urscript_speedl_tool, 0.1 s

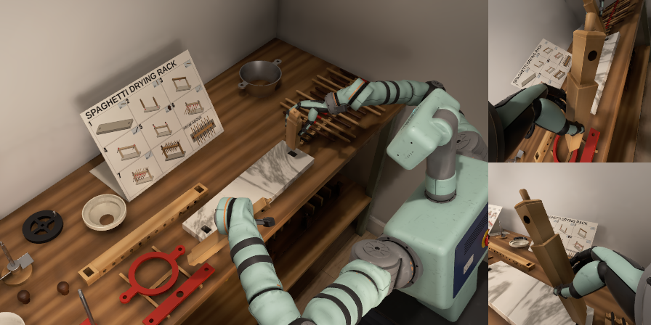R 154 1060 1170, -51 75 -42, -78 -20 59, 31, tips 14 18 106, 20 61 105, 3 62 105. L -33 1043 784, 0 100 0, 33 0 -95, 31, tips 12 -19 106, 22 -62 105, 3 -63 105. Base. Camera 1250, 0 72 70, 100 -1 0

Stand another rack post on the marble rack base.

speedl(in_tool([-0.033, -0.004, 0.032, 0.10, -0.02, 0.04]), a=5) # right
rq_move(204) # right
set_thumb([0.000, 0.000, 0.000]) # right
set_index([0.000, 0.000, 0.000]) # right
set_middle([0.000, 0.000, 0.000]) # right
speedl(in_tool([0.000, 0.000, 0.000, 0.00, 0.00, 0.00]), a=5) # left
rq_move(204) # left
set_thumb([0.000, 0.000, 0.000]) # left
set_index([0.000, 0.000, 0.000]) # left
set_middle([0.000, 0.000, 0.000]) # left
set_base([0.000, 0.000, 0.00])
